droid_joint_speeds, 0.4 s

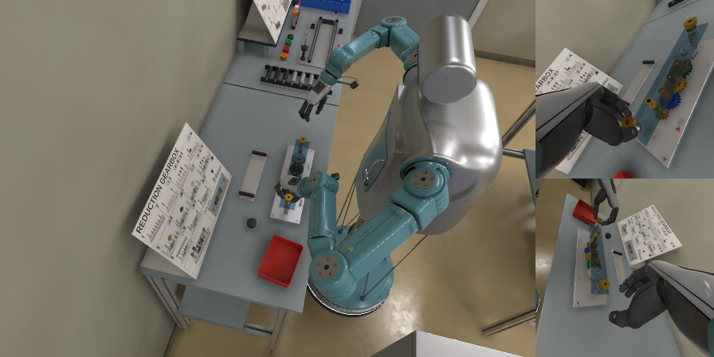R joints 43 73 -53 136 66 -55 10, 352 -208 179, 0 0 -100, 64 77 0, 40, tips 15 19 124, 21 74 126, 5 74 125. L joints 65 53 -92 135 26 -67 67, 366 135 121, 1 0 -100, -91 42 -1, 20, tips 15 -30 124, 21 -65 125, 4 -65 125. Torso joints 409. Base. Camera 342 798 1180, 9 -56 -82, -97 -23 5

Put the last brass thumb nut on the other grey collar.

[0.00, 0.00, 0.00, 0.00, 0.00, 0.00, 0.00, 0.59, 0.000, 0.000, 0.000, 0.000, 0.000, 0.000, 0.000, 0.000, 0.000, -0.06, 0.02, -0.01, -0.01, -0.11, 0.06, 0.03, 0.95, 0.000, 0.000, 0.000, 0.000, 0.000, 0.000, 0.000, 0.000, 0.000, 0.000, 0.000, 0.000, 0.000]
